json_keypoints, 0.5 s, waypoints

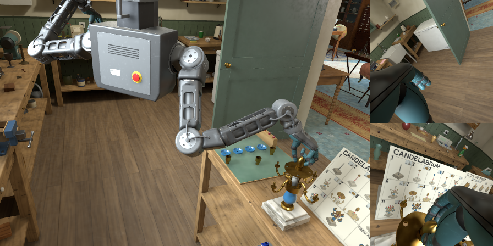R 22 -725 283, 0 1 -100, 11 -99 -1, 19, tips 16 31 124, 24 64 125, 6 66 125, -10 42 57. L 325 501 572, 0 0 -100, -100 0 0, 96, tips 15 12 123, 21 -106 124, 4 -106 125, -13 -107 122. Base. Camera -964 -666 861, 81 36 -46, 43 -90 6
{"right": {"points": [21.3, -725.6, 403.3, 19.7, -705.1, 283.4, 24.0, -744.1, 283.1], "thumb": [15.9, 30.9, 123.9], "index": [24.3, 64.2, 125.0], "middle": [6.4, 66.0, 125.2], "ring": [-9.9, 41.8, 56.8]}, "left": {"points": [325.2, 500.9, 692.0, 267.2, 501.2, 571.9, 383.2, 501.1, 572.0], "thumb": [15.0, 12.0, 123.1], "index": [21.1, -105.7, 124.2], "middle": [4.0, -106.2, 125.3], "ring": [-12.6, -106.9, 121.5]}, "base": [0.0, 0.0, 0.000]}

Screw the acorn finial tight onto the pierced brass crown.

{"right": {"points": [20.4, -726.1, 403.1, 28.9, -716.8, 283.1, 12.2, -734.9, 283.0], "thumb": [18.0, 54.7, 115.1], "index": [21.9, 51.7, 120.7], "middle": [5.8, 53.2, 120.3], "ring": [-9.9, 42.4, 55.6]}, "left": {"points": [324.9, 501.0, 691.9, 266.8, 501.1, 572.0, 382.8, 501.1, 571.9]}}
